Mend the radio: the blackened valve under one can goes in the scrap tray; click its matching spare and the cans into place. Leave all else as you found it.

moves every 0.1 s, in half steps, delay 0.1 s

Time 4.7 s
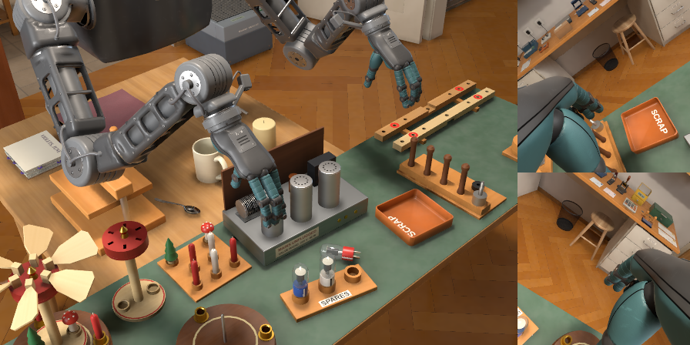C537 R492676459499600500565501424096t515488623i521606624m504606625r487607622e411684502 L564686560500600500435499576096t515512623i521394624m504394625r487393622e523696642

hold
R500496500 L500496500
R500484500e500484500 L500484500e500484500
R500466500e500466500 L500466500e500466500
R502452499e502454499 L502452499e502454499
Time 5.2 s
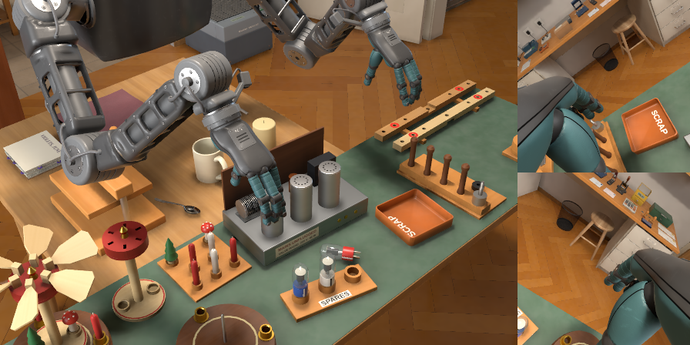C537 R492672459499600500565501424096t515488623i521606624m504606625r487607622e411680502 L564682560500600500435499576096t515512623i521394624m504394625r487393622e523692642

R500448500e504452498 L502448499e505454496
R500450500e504454498 L500450500e503454496
R500452500e502454499 L500454500e502456499
R500458500e500458500 L500458500e498458501
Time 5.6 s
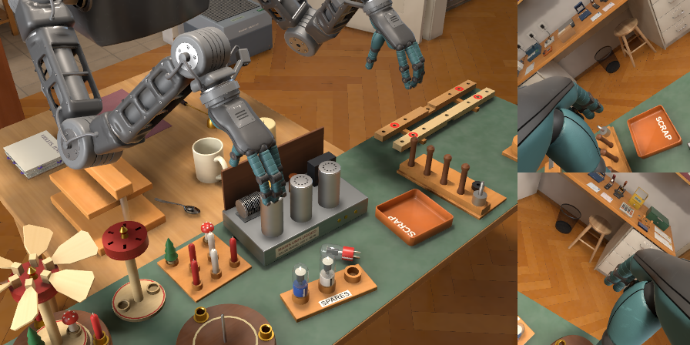C537 R492662459499600500565501424096t515488623i521606624m504606625r487607622e411671502 L564672560500600500435499576096t515512623i521394624m504394625r487393622e524683641

R500458500e500458500 L500458500e500458500
R500460500e498458501 L500458500e500458500
R500462500e498458501 L500460500e499458503
R500470500e495462503 L500470500e493460508
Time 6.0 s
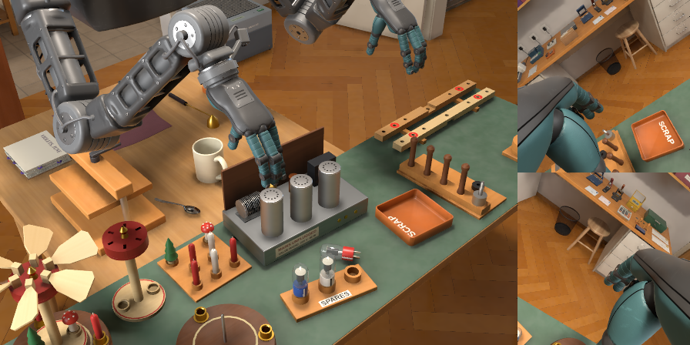C537 R492653459499600500565501424096t515488623i521606624m504606625r487607622e411662502 L564663560500600500435499576096t515512623i521394624m504394625r487393622e524674641

R500484500e495478503 L498484501e493476508
L498496501
hold
hold
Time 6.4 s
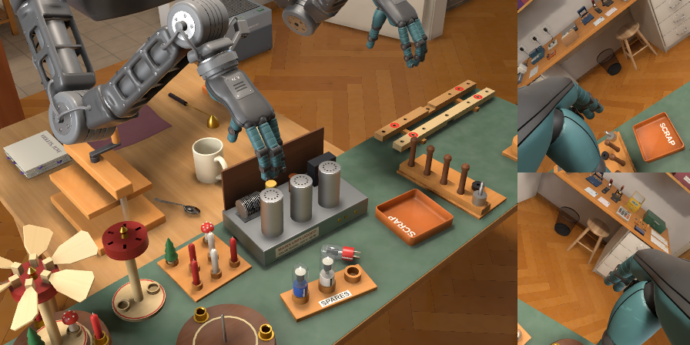C537 R492651459499600501565501424096t515488623i521606624m504606625r487607622e411659502 L564662560499600501435499576096t515512623i521394624m504394625r487393622e523671642

hold
hold
B500504494
B500512480
L503500501 B500522463
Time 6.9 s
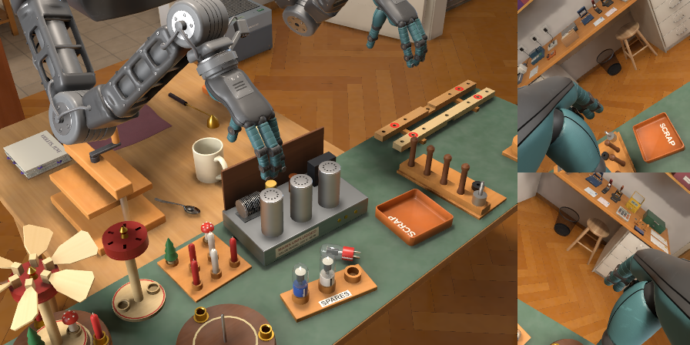C537 R491651459499600500564501423096t515488623i521606624m504606625r487607622e410659504 L564661559499600500436499577096t515512623i521394624m504394625r487393622e526671641

R501500502 B499532449
B498539438
B496543430
B494544427
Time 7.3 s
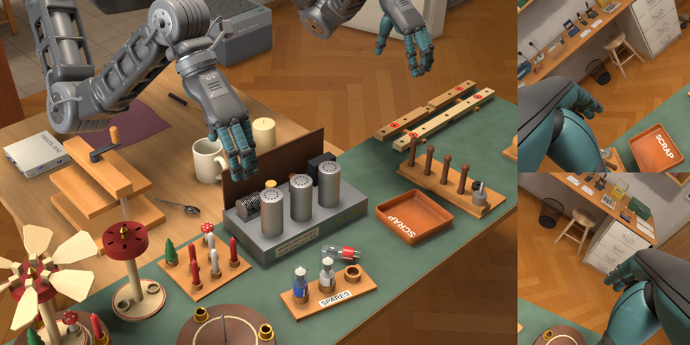C537 R479651459499600501551501414096t515488623i521606624m504606625r487607622e405659518 L567661547500600501449499586096t515512623i521394624m504394625r487393622e542671634

B492543429
B490538436
B490531446
B492523460
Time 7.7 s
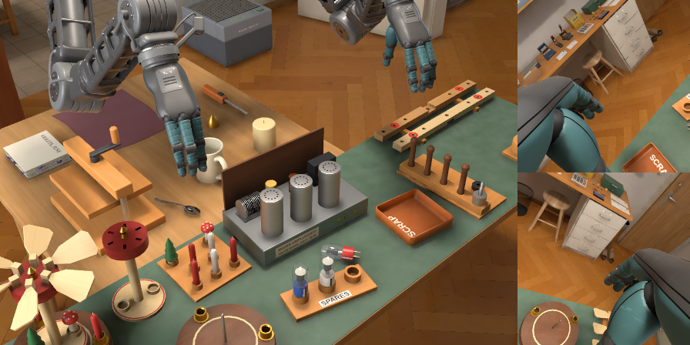C537 R461651466500600501534501406096t515488623i521606624m504606625r487607622e400659536 L565661534500600501467499594096t515512623i521394624m504394625r487393622e557671625

B495513476
hold
hold
hold
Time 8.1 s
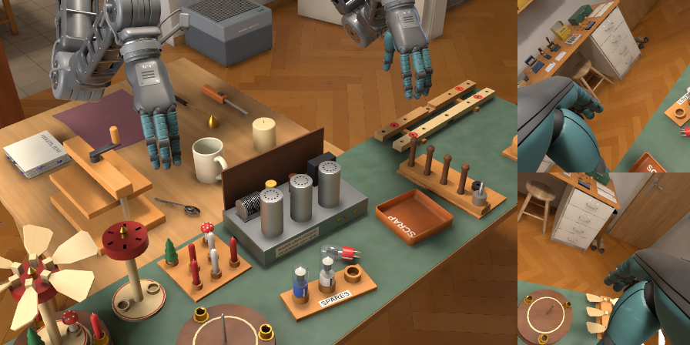C537 R456651469500600501528501404096t515488623i521606624m504606625r487607622e399659541 L563661531500600501473499596096t515512623i521394624m504394625r487393622e560671622

hold
hold
hold
hold
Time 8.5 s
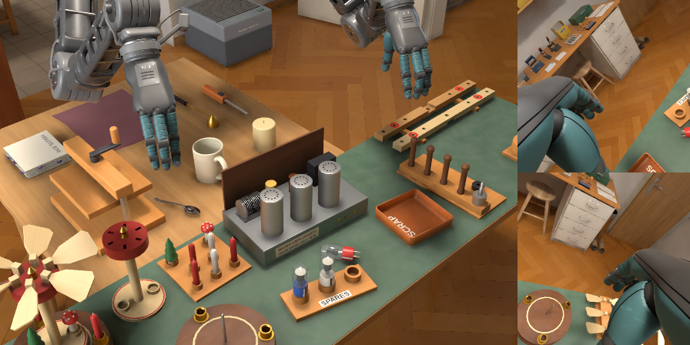C537 R456651468500600501528501404096t515488623i521606624m504606625r487607622e399659541 L563661531500600501472499596096t515512623i521394624m504394625r487393622e559671622

hold
Ri501500500m501500500r500484501
Ri502500500r500456492
Ri502500500m502500500r502438465
Rr503453448
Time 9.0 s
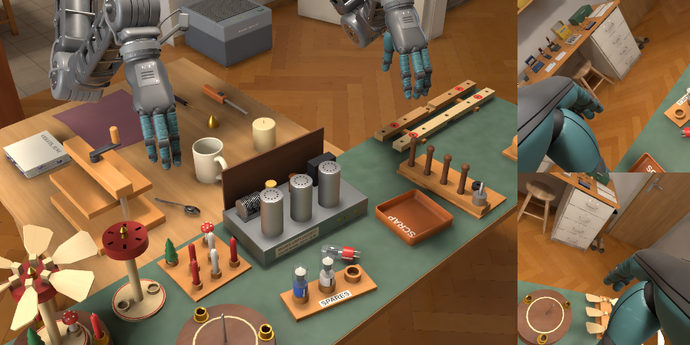C537 R456651468500600501528501404096t515488623i523605624m505606625r487573618e399659541 L563661531500600501472499596096t515512623i521394624m504394625r487393622e559671622

Rr502480458
hold
Rr500501492
hold
